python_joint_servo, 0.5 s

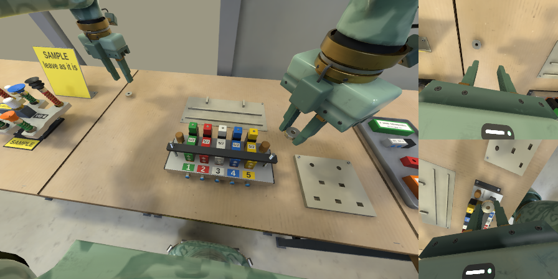R joints 115 35 -68 124 163 -139 -155, 404 -127 159, 1 -1 -100, -85 -53 0, 26. L joints 134 44 -120 72 145 -105 46, 623 357 103, -1 -1 -100, -16 -99 1, 42. Torso joints 167. Base. Camera 221 10 367, 57 7 -82, 13 -99 0
right.servo_j([2.006, 0.612, -1.185, 2.172, 2.852, -2.419, -2.713])
right.gripper.move(0.026)
left.servo_j([2.343, 0.776, -2.091, 1.263, 2.526, -1.830, 0.805])
left.gripper.move(0.042)
torso.move(0.167)
base.move(0.000, 0.000, 0.000)

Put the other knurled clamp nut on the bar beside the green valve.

right.servo_j([1.902, 0.548, -1.168, 2.248, 2.769, -2.399, -2.807])
right.gripper.move(0.000)
left.servo_j([2.202, 0.755, -2.030, 1.073, 2.451, -1.792, 0.800])
